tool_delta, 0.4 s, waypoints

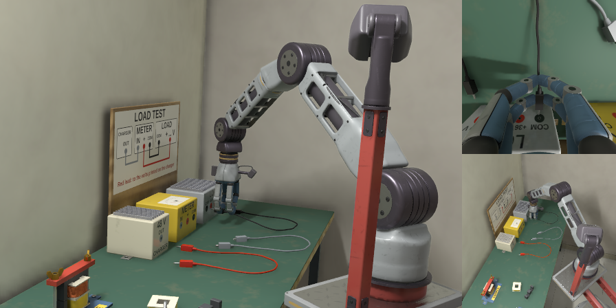R 10 441 1682, 1 100 -1, -30 0 -95, 0, tips 19 -6 147, 18 4 147, -18 12 145, -18 -11 145. Base. Camera 492, 1 16 99, 100 -6 0

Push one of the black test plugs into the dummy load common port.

R493499498500504495500t500534475i500456462m500457469r500542470 B500500500
